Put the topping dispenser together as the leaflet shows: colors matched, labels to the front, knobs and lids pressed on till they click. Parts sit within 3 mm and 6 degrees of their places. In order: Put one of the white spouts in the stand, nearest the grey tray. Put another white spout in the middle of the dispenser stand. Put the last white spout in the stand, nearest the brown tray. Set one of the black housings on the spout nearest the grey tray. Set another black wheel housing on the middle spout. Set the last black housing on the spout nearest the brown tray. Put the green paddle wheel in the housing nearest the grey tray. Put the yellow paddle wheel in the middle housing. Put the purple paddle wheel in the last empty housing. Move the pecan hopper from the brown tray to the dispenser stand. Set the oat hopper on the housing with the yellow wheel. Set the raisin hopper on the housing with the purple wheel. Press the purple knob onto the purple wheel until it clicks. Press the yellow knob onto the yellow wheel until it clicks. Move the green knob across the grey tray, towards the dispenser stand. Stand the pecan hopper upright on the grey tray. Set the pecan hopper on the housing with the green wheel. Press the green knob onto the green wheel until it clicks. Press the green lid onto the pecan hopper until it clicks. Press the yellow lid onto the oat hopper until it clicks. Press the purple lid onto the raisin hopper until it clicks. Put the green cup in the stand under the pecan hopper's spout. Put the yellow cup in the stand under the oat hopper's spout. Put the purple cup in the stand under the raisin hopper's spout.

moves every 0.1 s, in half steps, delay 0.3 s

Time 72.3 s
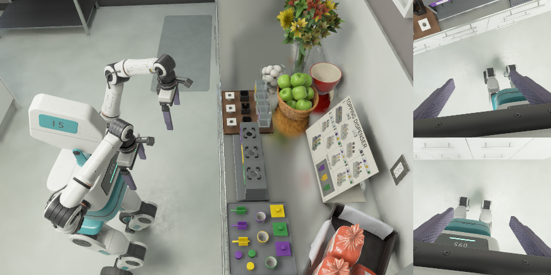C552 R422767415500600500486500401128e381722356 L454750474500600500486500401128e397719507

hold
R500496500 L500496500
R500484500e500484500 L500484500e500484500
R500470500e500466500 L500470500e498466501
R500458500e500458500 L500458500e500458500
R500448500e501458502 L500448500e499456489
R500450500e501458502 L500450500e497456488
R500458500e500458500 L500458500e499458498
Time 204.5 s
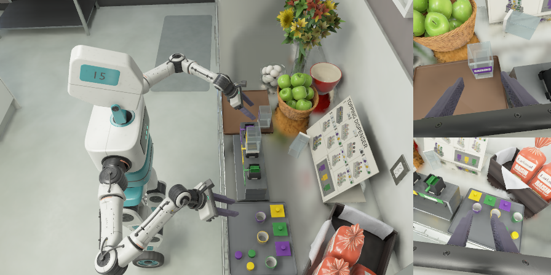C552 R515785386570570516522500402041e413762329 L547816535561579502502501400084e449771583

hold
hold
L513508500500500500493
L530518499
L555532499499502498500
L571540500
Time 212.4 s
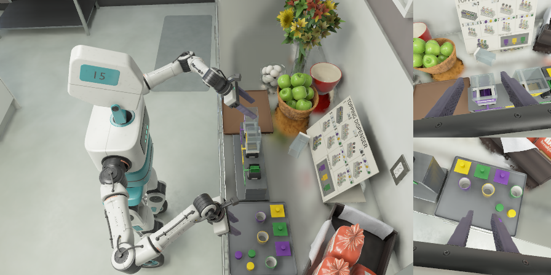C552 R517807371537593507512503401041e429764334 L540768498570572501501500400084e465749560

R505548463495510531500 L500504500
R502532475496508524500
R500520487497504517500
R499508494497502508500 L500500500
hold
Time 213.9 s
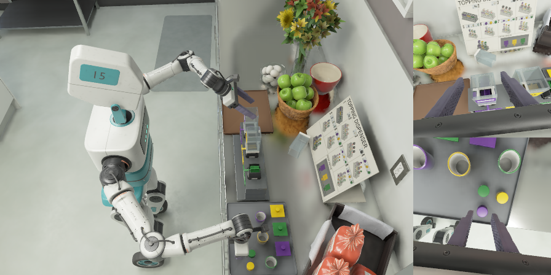C552 R518828358500600500502500400041e445767343 L540769498570571501501500400084e465750561

R500514500
hold
hold
hold
R500500500500500500460
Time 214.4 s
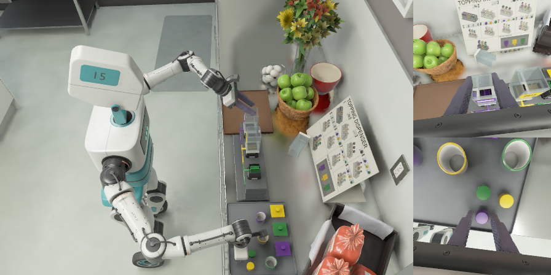C552 R518837358500600500502500400041e445769343 L540769498570571501502500400044e465750561

hold
hold
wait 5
R501486511499500498500
R502470528498500492500
R503464558500500480500
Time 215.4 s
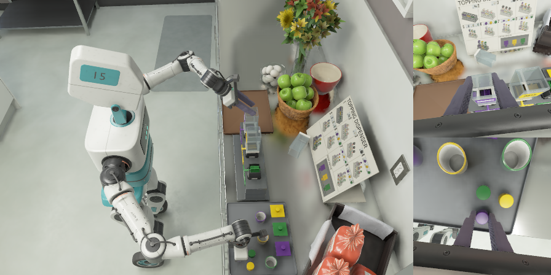C552 R518837358500600500502500400028e445769343 L540769498570571501501500400044e465750561

R501466588502500471500
R500472604502500466500
R502476609502500466500
R503480611502500466500
R503482611502500466500
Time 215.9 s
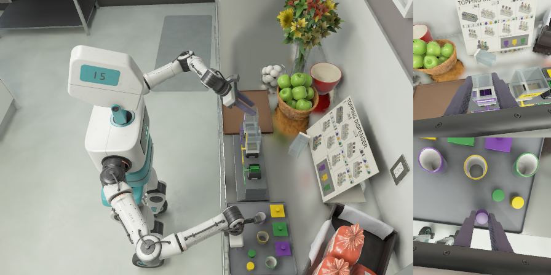C552 R519829373518598499501499400028e440768339 L540769498570571501501500400044e465750561

R501482612502500466500e525504517
R500482610502500466500e536504525
R500480610501498464500
R500482610501498464500
R500482610502500466500
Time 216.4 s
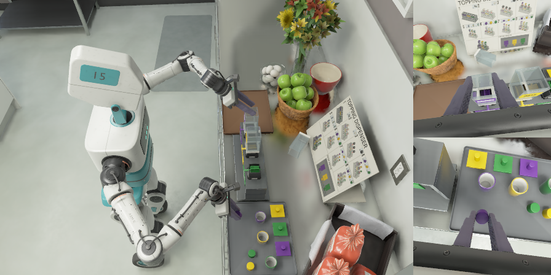C552 R519824404549587499501499400028e445770343 L540769498570571501502500400044e465750561

R502480609502500466500
R502478609501500464500e566526590
R500478610501500464500e563522598
R500478610501500464500e556526611
R502478609501500464500e546526618
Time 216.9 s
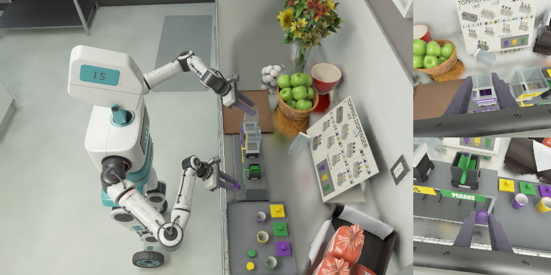C552 R520819434574567500501499400028e462777362 L540769498570571501502500400044e465750561

R503476611501498464500e535520618
R503474611499498465500e524518619
R505472610499500465500e514514621
R507472609501500464500e504510617
R511474609501498464500e495506613
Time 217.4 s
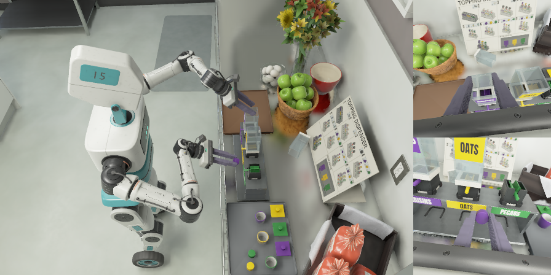C552 R520812465592538501501500400028e474783394 L540769498570571501502500400044e465750561

R513474604500498467500e488502603
R514480577499498474500
R512488545501498482500
R508496518500498491500
hold
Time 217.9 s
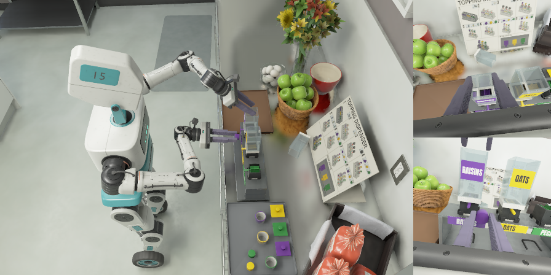C552 R523805494600506500500500400028e472785424 L540769498570571501502500400044e465750561

R500500500500498500500
R500500500
hold
R502500499
R502498499
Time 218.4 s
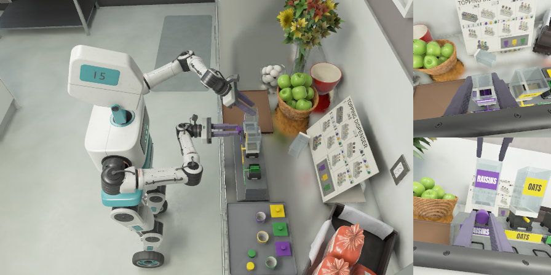C552 R524804498600500501501500400028e472785425 L540769498570571501501500400044e465750561

R504498500500498500500
R509500500
R511500499
R512500501
R510500502
R504500500
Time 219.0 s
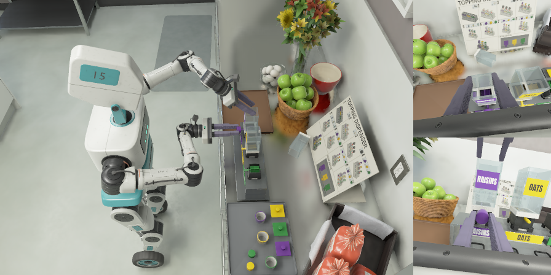C552 R525804497600500502502500400028e472785424 L540769498570571501501500400044e465750561

hold
hold
L502512499
R502500499 L503526501499500503500
R509500500 L504530503500500504500
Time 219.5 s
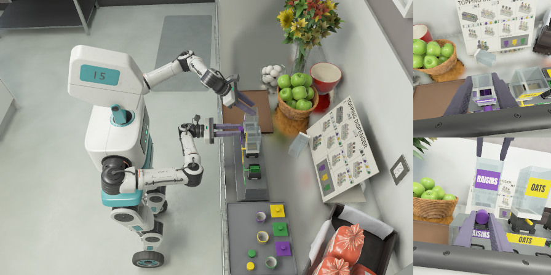C552 R527804498600500502502500400028e472785424 L540769498570571501501500400044e465750561

R513500500 L504532503
R520500500498502501500 L505534502503500505500
R527500501
R530500499
R534500497
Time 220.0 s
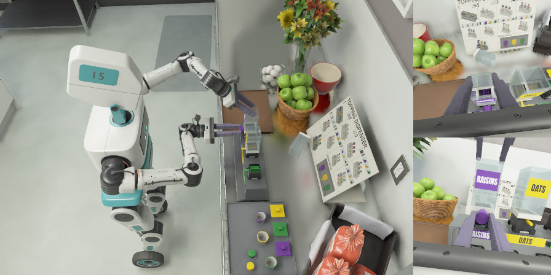C552 R527803498600500502502500400028e472785425 L540770498571570500501499400045e465752561

R534500497
hold
hold
R521500497e504490498 L501526502
R510500498 L501516502503498507500
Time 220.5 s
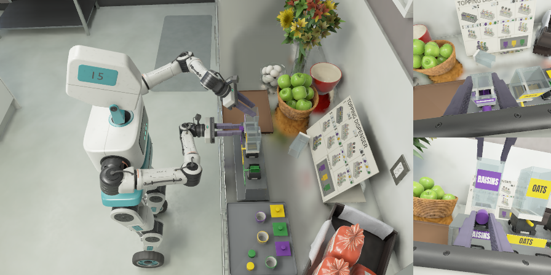C552 R528803498600500501501499400028e472785425 L540770498572570500501499400045e465752562

R503500496 L499502503503498505500
R496500497 L496490502503500501500
L498488501
hold
R498500501
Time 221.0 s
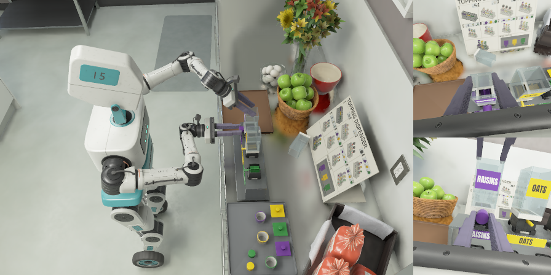C552 R528804497600500502502499400028e472785425 L540770498571571501501500400044e465751561

hold
hold
hold
R500500500500500500512
hold
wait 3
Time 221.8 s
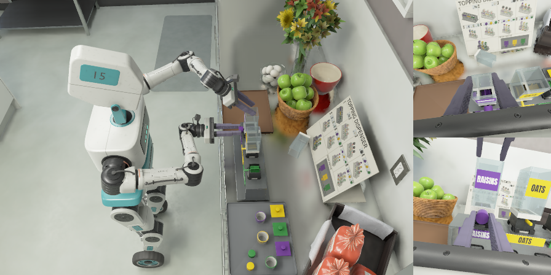C552 R527804497600500501501499400028e472785425 L540769498571571501501500400044e465750561

hold
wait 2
R487502500501500502500 L498494490
R474504497501500506500 L496486473
R472508482500500515500 L499482441e517476450
R476512463499500522500 L501486411500498500500e523472425
